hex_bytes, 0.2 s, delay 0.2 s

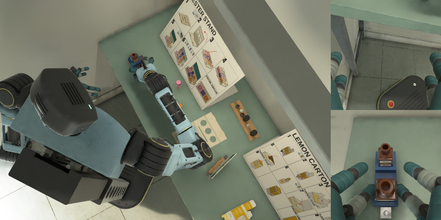R -105 1283 524, -35 68 64, 88 0 48, 46, tips 19 -31 131, 19 32 131, -19 20 134, -19 -21 134. L -341 1369 479, 72 64 26, 49 -21 -85, 112, tips 19 66 131, 19 -66 131, -19 -66 131, -19 66 131. Base. Camera 2177, 0 97 24, 100 0 0

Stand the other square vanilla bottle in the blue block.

7D97FA826800800800966800800800800800800800800800800800800800800800800800800000800800800800800800800800800800800800800800800
